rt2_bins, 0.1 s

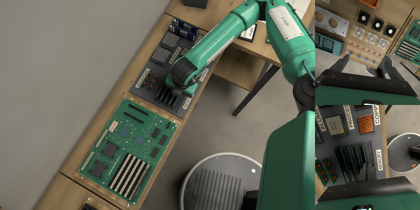R 426 -317 18, -1 -5 -100, -97 22 0, 2. L 511 333 224, 0 0 -100, 0 -100 0, 110. Base. Camera 399 98 981, 10 -33 -94, -96 -27 0

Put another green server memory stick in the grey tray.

0 128 127 126 131 128 128 254 128 128 128 128 128 128 0 128 128 128
